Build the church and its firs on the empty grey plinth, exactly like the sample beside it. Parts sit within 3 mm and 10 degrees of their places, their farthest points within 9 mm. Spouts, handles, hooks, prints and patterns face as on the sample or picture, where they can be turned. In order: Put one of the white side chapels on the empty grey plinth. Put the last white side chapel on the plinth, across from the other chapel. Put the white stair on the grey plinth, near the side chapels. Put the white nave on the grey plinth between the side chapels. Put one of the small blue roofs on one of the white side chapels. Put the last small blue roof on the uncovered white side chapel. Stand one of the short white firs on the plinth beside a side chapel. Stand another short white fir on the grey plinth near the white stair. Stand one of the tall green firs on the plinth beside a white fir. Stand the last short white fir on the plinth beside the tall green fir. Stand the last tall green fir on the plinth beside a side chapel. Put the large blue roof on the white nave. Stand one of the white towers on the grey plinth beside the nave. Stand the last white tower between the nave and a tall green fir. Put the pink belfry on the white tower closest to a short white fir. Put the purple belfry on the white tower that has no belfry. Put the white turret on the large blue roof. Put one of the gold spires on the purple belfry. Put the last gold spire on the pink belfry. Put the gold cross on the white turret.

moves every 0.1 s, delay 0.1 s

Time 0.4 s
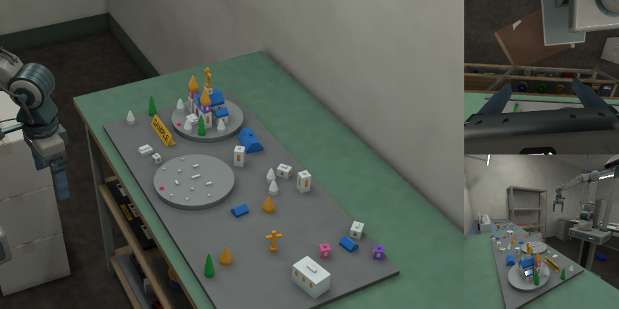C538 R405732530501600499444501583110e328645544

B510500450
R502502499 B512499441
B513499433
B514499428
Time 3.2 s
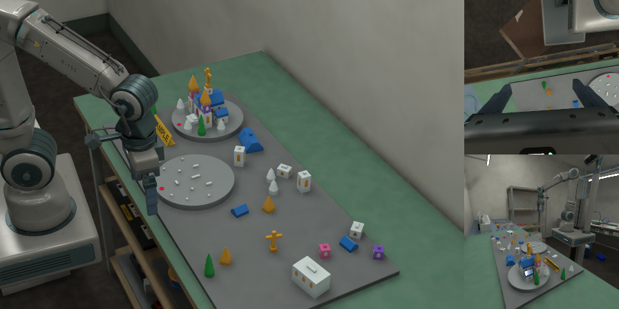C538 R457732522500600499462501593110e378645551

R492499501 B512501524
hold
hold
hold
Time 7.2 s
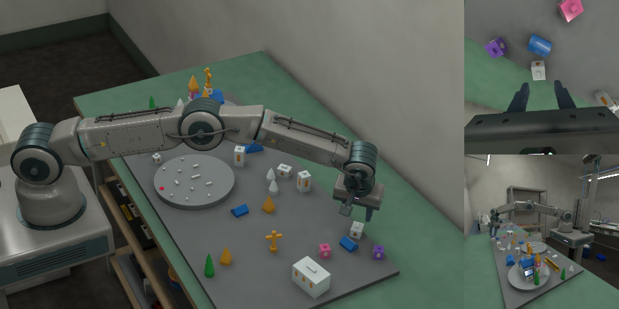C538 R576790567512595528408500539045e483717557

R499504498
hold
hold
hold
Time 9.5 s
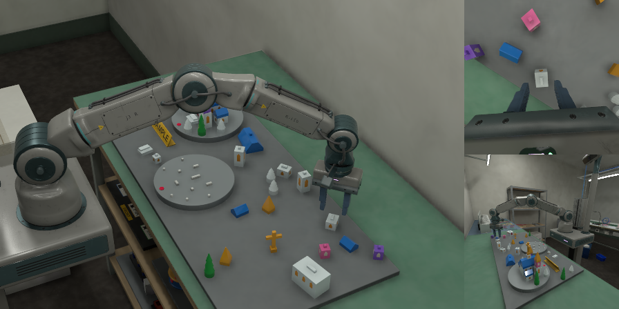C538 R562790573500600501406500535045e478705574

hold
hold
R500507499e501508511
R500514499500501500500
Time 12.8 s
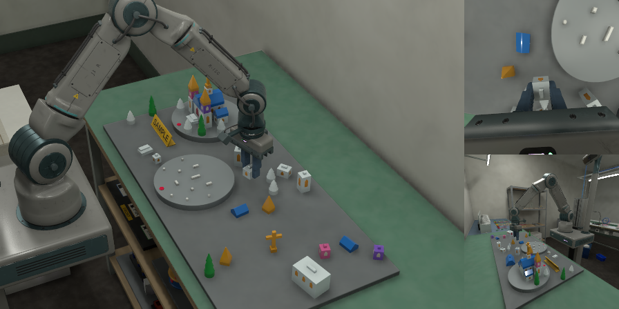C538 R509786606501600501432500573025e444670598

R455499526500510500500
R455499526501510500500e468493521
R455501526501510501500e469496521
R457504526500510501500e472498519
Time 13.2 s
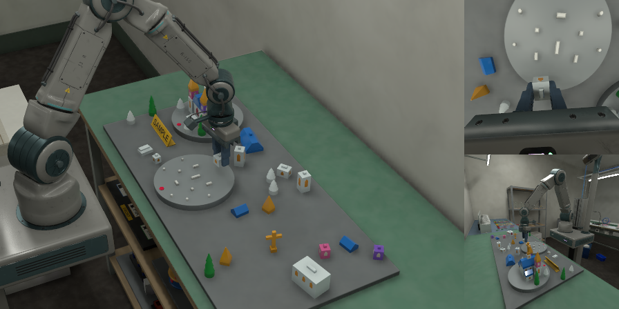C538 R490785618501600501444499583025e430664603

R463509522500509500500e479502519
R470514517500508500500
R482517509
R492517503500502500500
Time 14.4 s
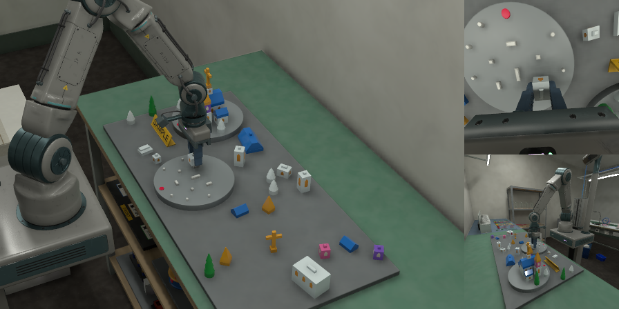C538 R474794628500600501456499590025e422665610

R499505498
R499506498
R500507498
R500507498
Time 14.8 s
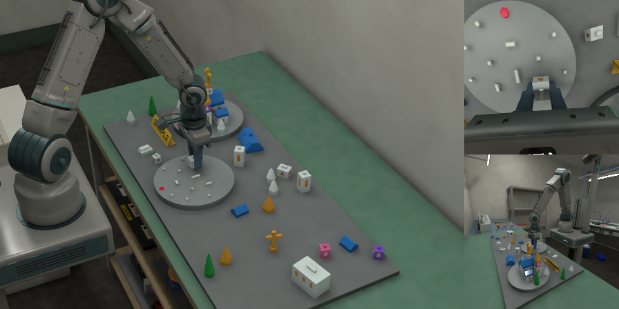C538 R474796628500600501456499590025e424665611

R500507499500499500500
R499508498
R499510498
R499510498
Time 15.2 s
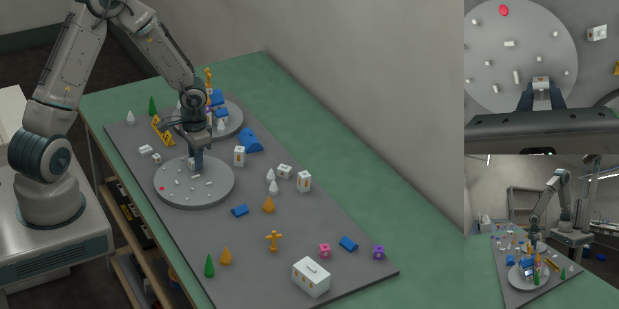C538 R474797628500600501455499589025e425666611

hold
hold
R499504498
R499502498500500500510
R499502498500500500509
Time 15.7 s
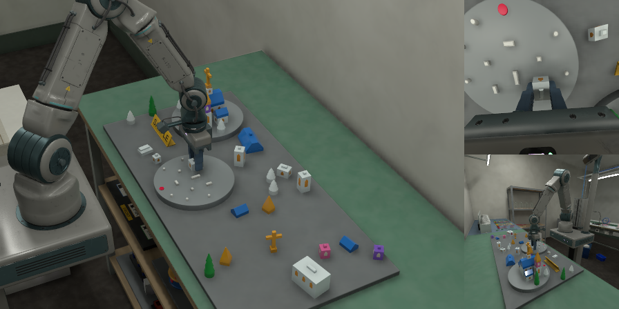C538 R474798628500600501455499589025e425667611

hold
hold
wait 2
R499491499
R500482499
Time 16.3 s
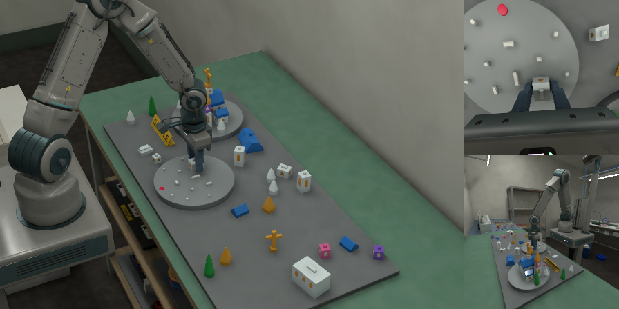C538 R474798628500600501455499589034e425667611

R504475498500498500500
R511474497500496500500
R525478497500492500500
R537485497500489500518
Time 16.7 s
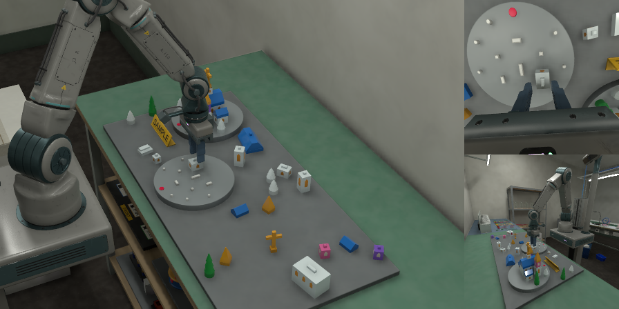C538 R476788627500600501453499588034e421662607

R547491496500487500500e524518510
R550496496500486500500
R551498496500487500500
R551499496501487500500
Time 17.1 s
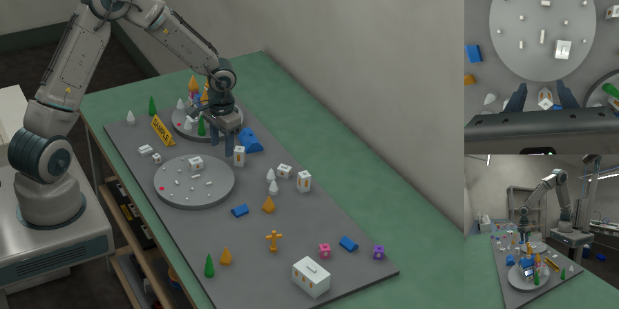C538 R495783627500600500437500578052e430667607

R551500496501487500500
R551500496500486500500
R550503496500486499500
R547507496501487499500
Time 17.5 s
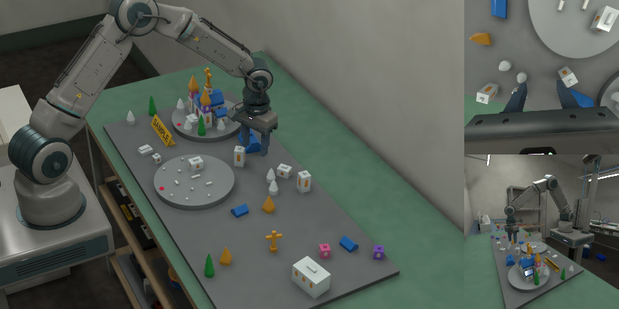C538 R517782625499600500423499564052e445676606

R537513497501490499500e528536506
R526518497500492499500
R513519499500495499500
R504516498
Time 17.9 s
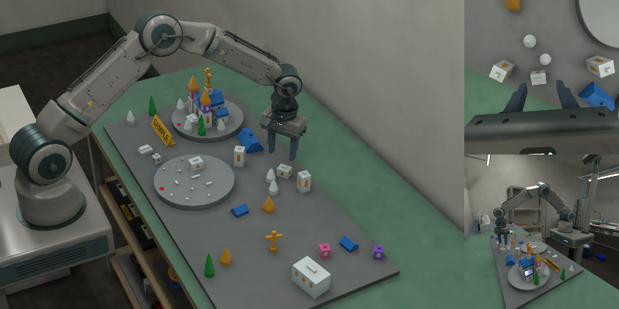C538 R534787625500600501414500550052e457688605

R500510498
R499504499500500500500
hold
hold
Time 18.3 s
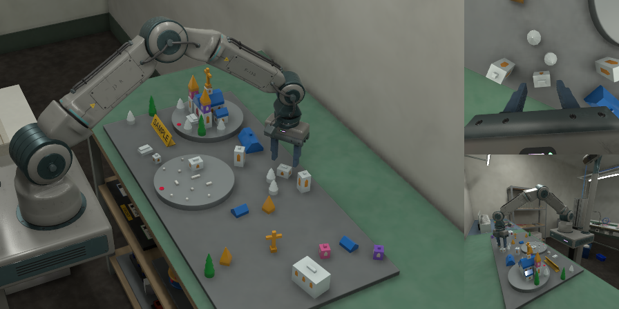C538 R535792625500600501413500549052e459691605

hold
hold
R499506498
R499513498
R499519499501499500500
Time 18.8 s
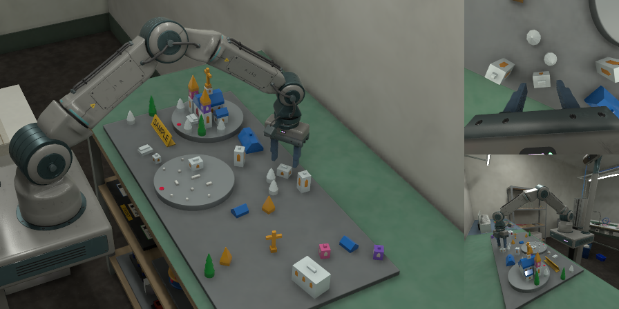C538 R535793625500600500413500549052e459692605

R499522499
R499518498500500500500
R500513499
hold
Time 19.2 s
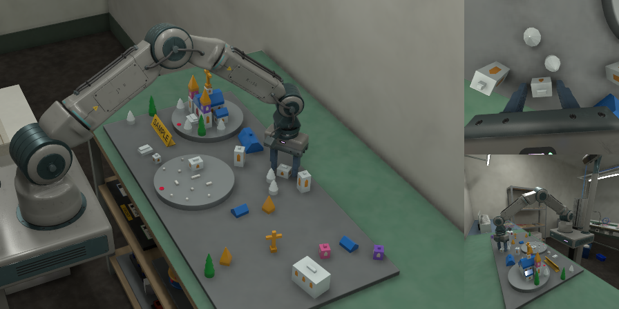C538 R535801625500600501412500548052e461695606

R499502498
R499500498
hold
R499500499500500500460
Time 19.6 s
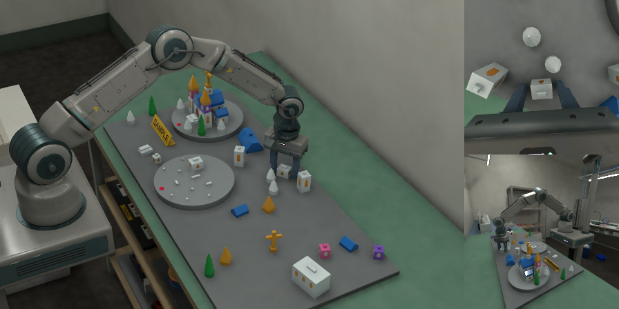C538 R535802625500600501412500548052e462696606

R499500499500500500460
R499500499500500500467
hold
R500499498
R499491498501499500500
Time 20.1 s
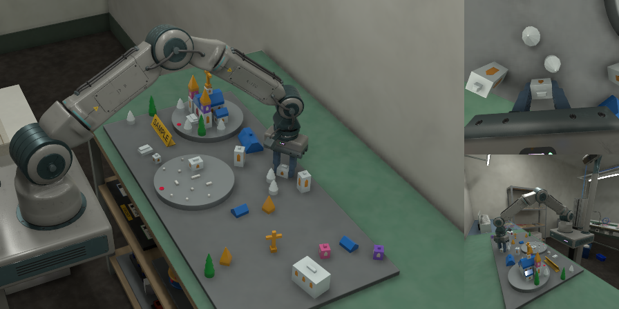C538 R535802625500600500412500548033e462696606

R498481498501498500500
R491471496500493500500
R483467493500488500500
R473471490500484500500
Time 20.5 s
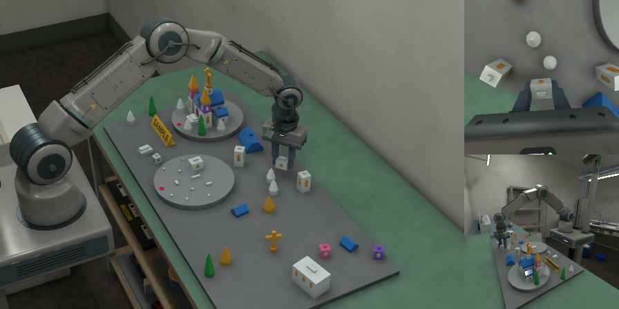C538 R533793624500600501409500541033e459691605

R467478488500482500500
R464485487500481500500e476474499
R462490486500481500500
R461494486500481501500
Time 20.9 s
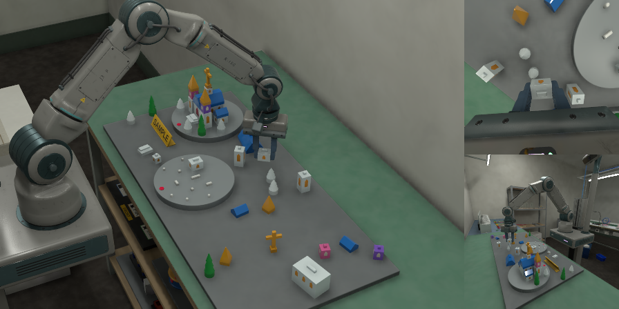C538 R519784619501600501401501516033e449676600

R460496486500481501500
R460498485499482500500
R459500486500482500500
R460504487500481500500
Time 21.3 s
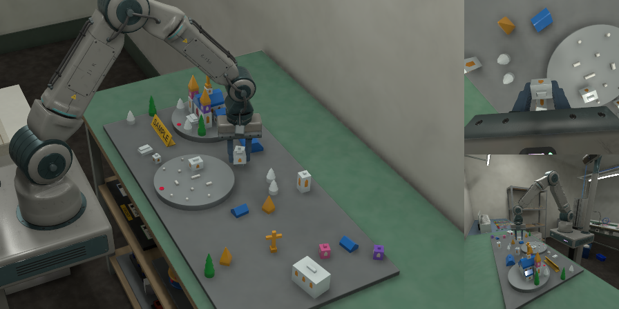C538 R502782614501600501401501488033e440665594

R462508486500481500500
R467515488500483501500
R474521490500486501500
R485522494500490500500
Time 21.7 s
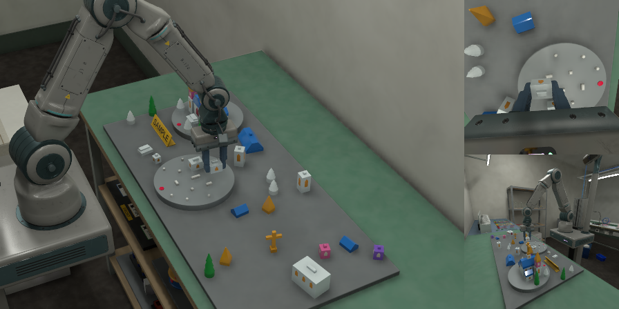C538 R487787609500600501408501462033e434660588

R493518496500495500500
R498511498
hold
hold
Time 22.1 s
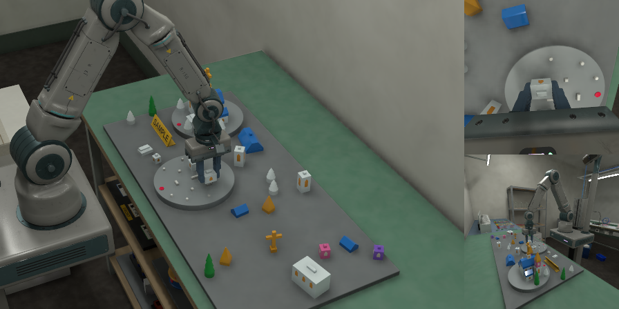C538 R484793608500600500410500456033e437661589

R499500498
R500501498
R500504499
R499507499
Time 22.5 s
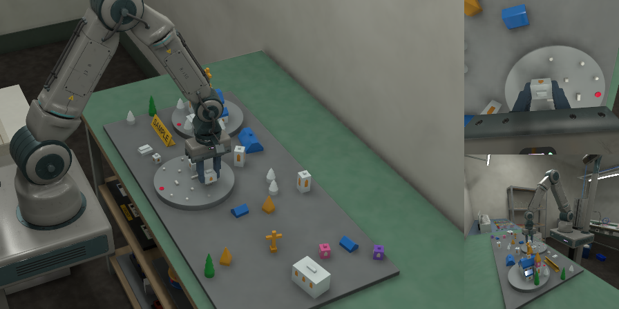C538 R484793608500600500410501456033e437661589

R499507499
R500507498
R500507498
R500508498
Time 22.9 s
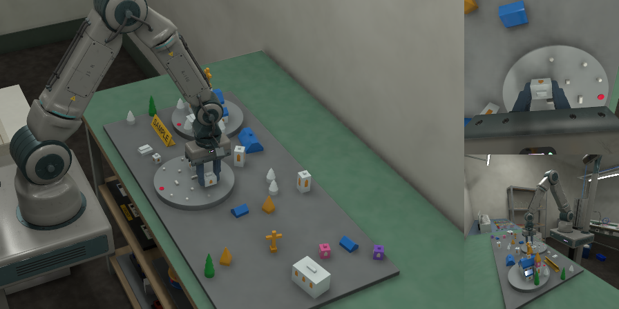C538 R484796608500600500410500456033e439663589

R499509499
R499511499
R500510498
hold
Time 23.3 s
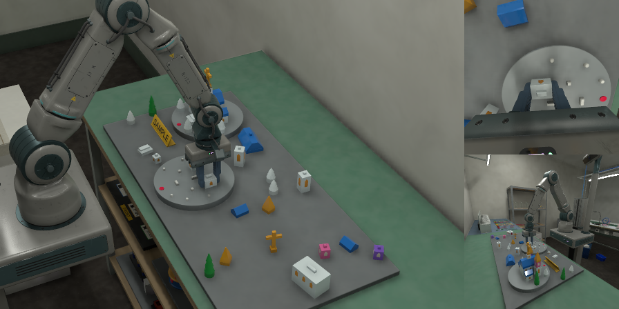C538 R484797609501600500410501456033e440664590

R500508498500500500500
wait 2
R499510499
R499512499
R500512499
R500513499
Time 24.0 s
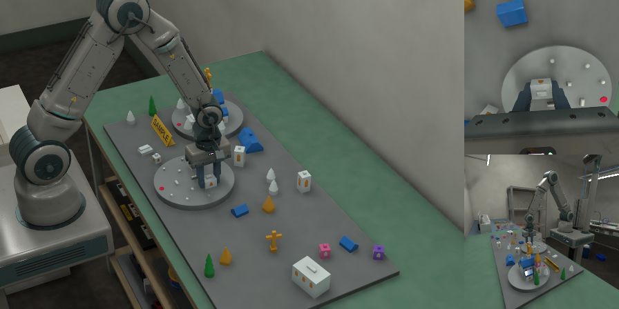C538 R484798608501600501410501456033e441664590

hold
hold
R500508499
R499503498500500500510e497504513
R499501498500500500508
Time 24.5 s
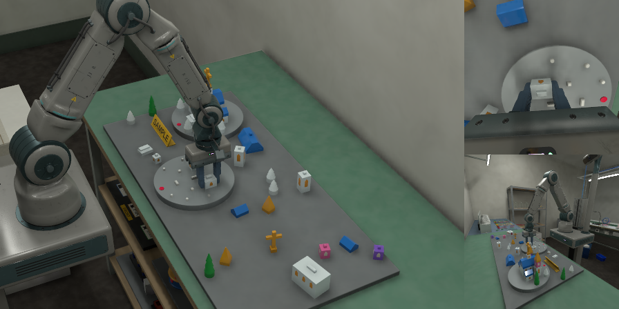C538 R484798608500600500410501456033e441664590

hold
hold
hold
hold
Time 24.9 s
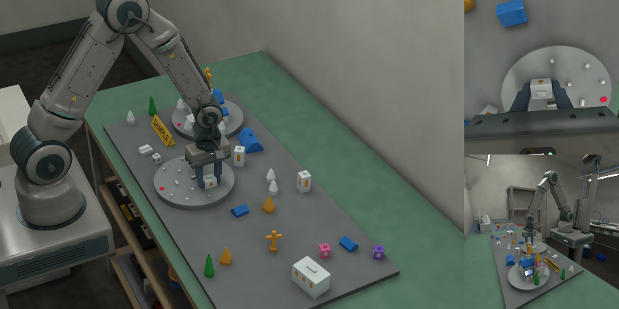C538 R484798608501600500410501456041e440664591

R500501499
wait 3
R500492498
R499482499
R495475502
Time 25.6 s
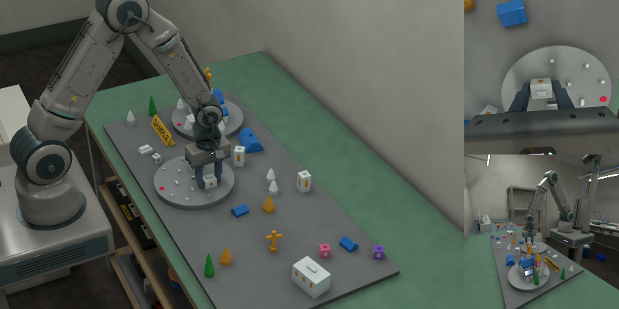C538 R484796609501600500410501456041e439663590

R491474506500499500514
R481479516500498500500
R470485526500497500500
R463491532500497500500
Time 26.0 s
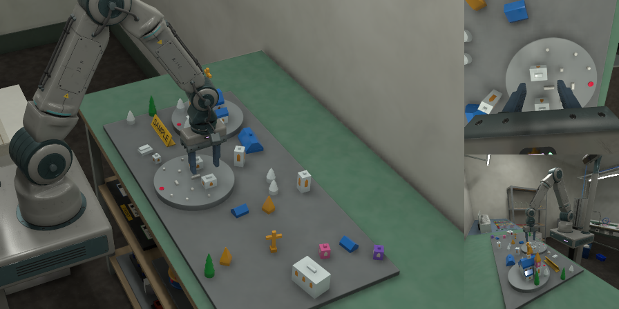C538 R480786612501600500411501454055e429657589

R461496534500497500500
R461499534501497501500
R461500535501497501500
R460500534500497500500
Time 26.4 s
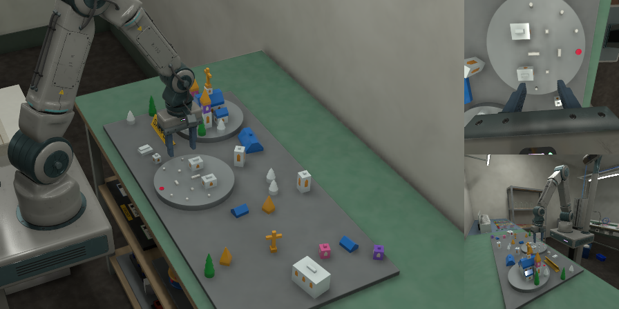C538 R463783627501600500413501450055e419655592

R460500534500496500500
R461502534501496500500e485506525
R464506532501497501500e487509528
R470513526500498501500
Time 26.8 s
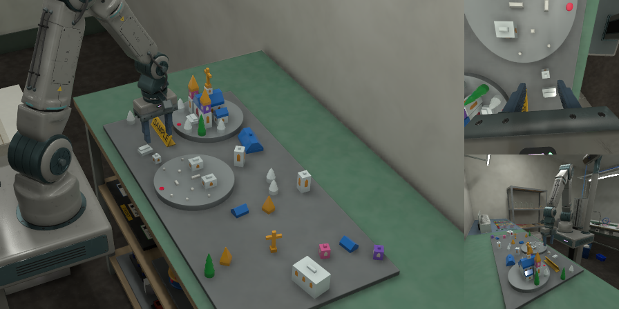C538 R446783643501600501416501446055e412654598

R479519518500498500500
R489520509
R496517502
R500510499
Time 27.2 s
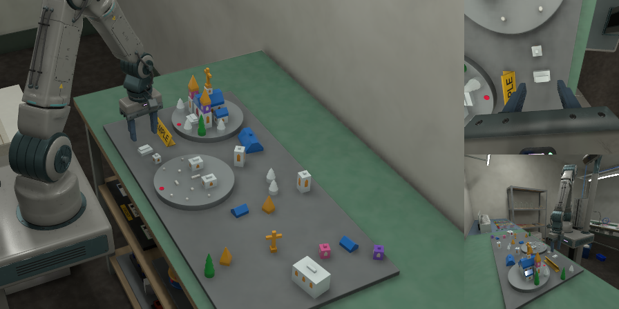C538 R437790652500600500418500443055e409658606

hold
R500500498
hold
hold
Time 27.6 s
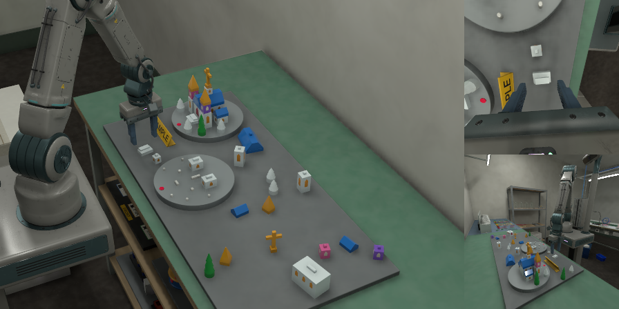C538 R437792652500600501418500443055e410659608

hold
R500506498
R500513498500499500500
R500520498
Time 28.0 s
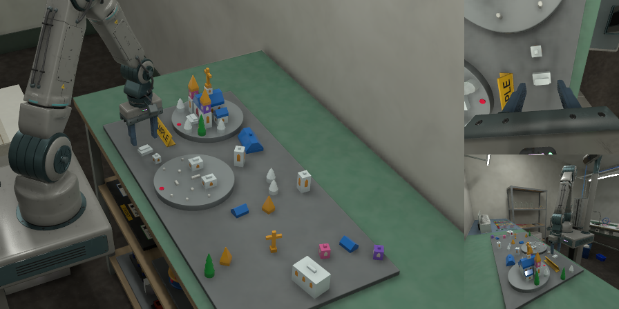C538 R437794651500600501418501443055e411660608

R500522499
R499519498
R499513498
R499507498
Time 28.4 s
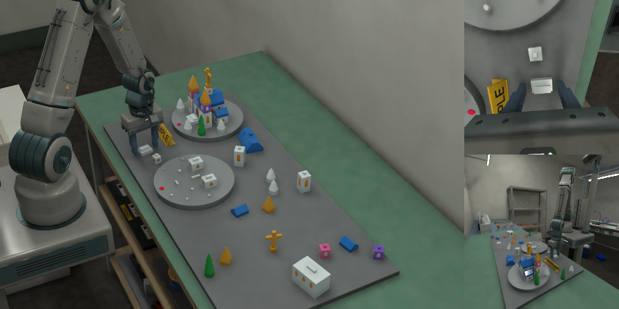C538 R437802651500600500418500443055e414664614

hold
hold
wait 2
R500500499501500500460
R500500499501500500460
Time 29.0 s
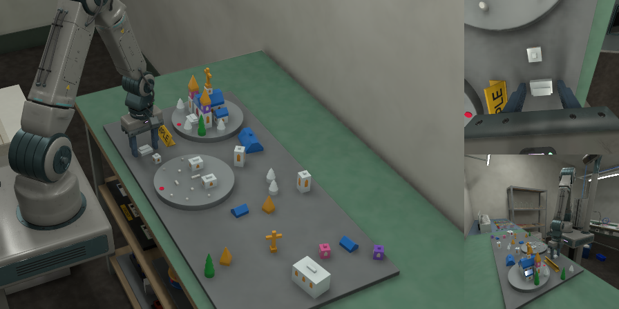C538 R437803651500600501418500443055e415665615

R500501498500500500460
R500501498500500500490
R500499499500500500490
R500492498500501500490
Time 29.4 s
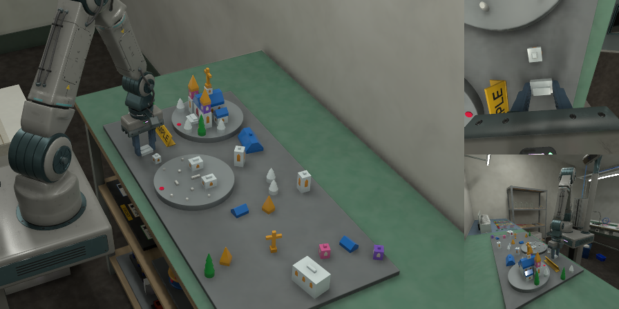C538 R437803651500600501418501443037e415665615

R500484497500503500500
R502481493500509500500
R506482488500515500500
R508486485500518500500
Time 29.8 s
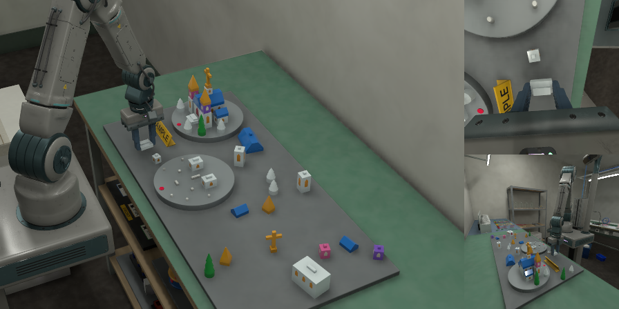C538 R438796650500600501413501451037e413662611

R508490484500519500500
R509493484500519500500
R509494483500518500500
R509495482500518500500
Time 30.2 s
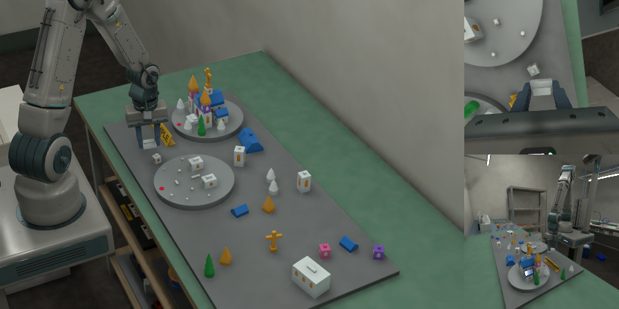C538 R441792644500600501403500477037e411658605

R510496482500518500500
R510497482500518500500
R510497482500518500500
R509497482500518500500
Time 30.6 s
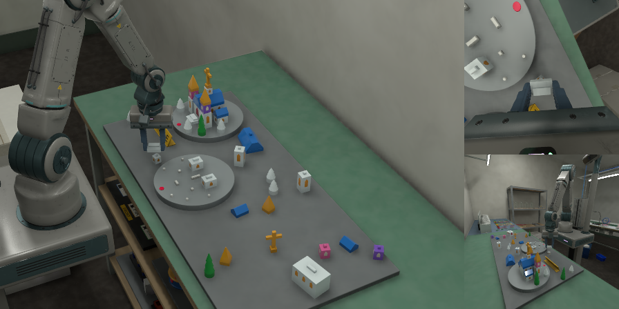C538 R446790637500600501400500504037e411656602

R509498482500518500500e499502506
R510498482500519500500e499503507
R510498482500518500500e500503506
R510498481500518500500
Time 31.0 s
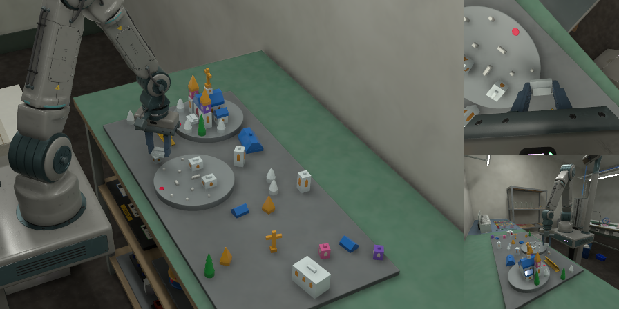C538 R450789629500600501405500531037e411655600

R510498481500518500500
R510498482500518500500
R510499482500518500500
R510500481500518500500
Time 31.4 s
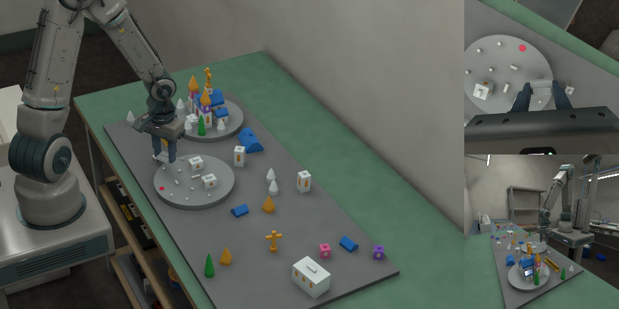C538 R454787622500600501417499556037e412654598

R510500481500518500500
R510502481500519500500
R509504482500518500500
R509507483500518500500
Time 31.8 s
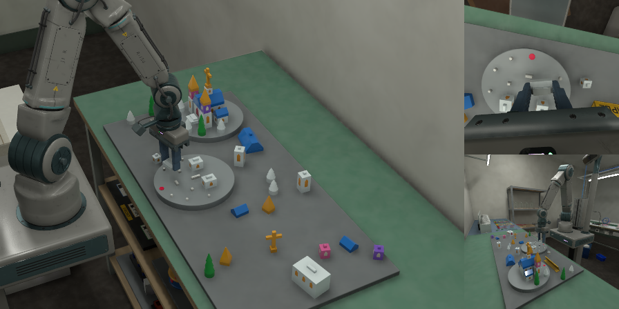C538 R459788615500600501435499576037e414654596

R508510484500517499500
R505514489500513499500
R502515494500508500500
R501510497500504500500
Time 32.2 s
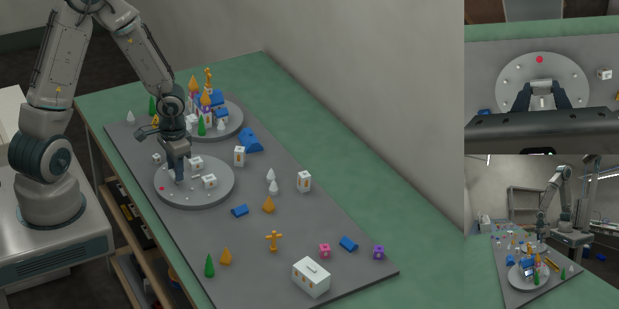C538 R462792610500600501454500589037e418656598

R500504498
hold
hold
R500504498501500499500
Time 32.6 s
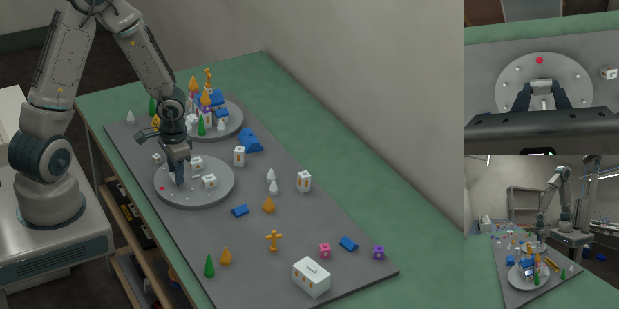C538 R462794610501600500456500590037e420658599

R500507498502500498500
R500508498
R500508499
R500508499
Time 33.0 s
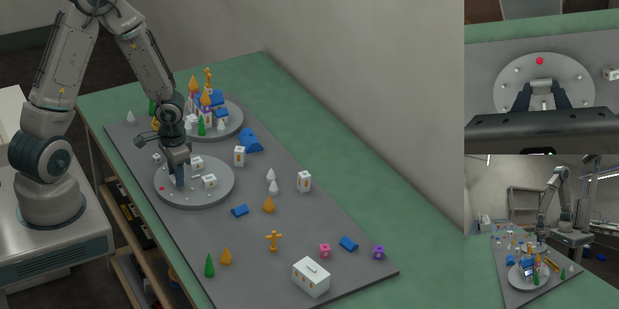C538 R462796610502600502456499590037e422658598

R500509498
R499509498
R499509498
hold
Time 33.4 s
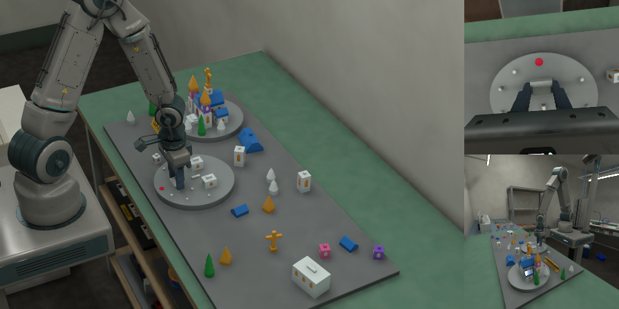C538 R462798610502600502456499590037e425660599

hold
R499504498
R499502498500500500510
R499502498500500500509
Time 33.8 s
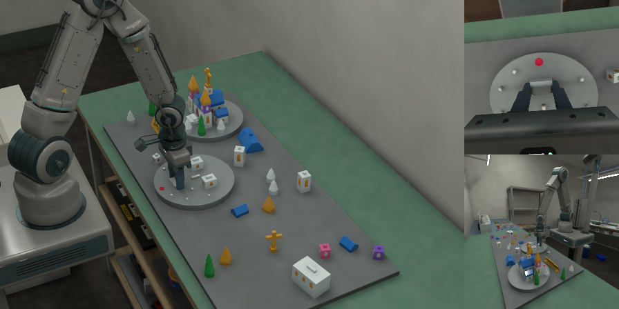C538 R462798610502600502456499590038e425660599

hold
hold
hold
hold
R500491498
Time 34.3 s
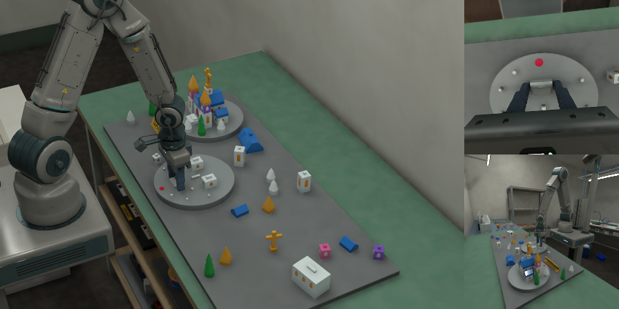C538 R462798610502600502456499590046e425660599

R502481496500501500500
R508477489501505500500e481494502
R517478479500510500500e489496500
R527482470500514500500e501500500
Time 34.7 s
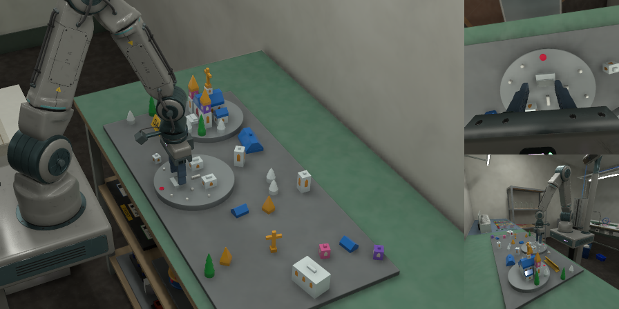C538 R465790607502600502460499592046e419657597

R533488463500517500519e511504501
R537493459500518500500e519509503
R538495458500517501500e522511504
R537496458500517501500e524513505
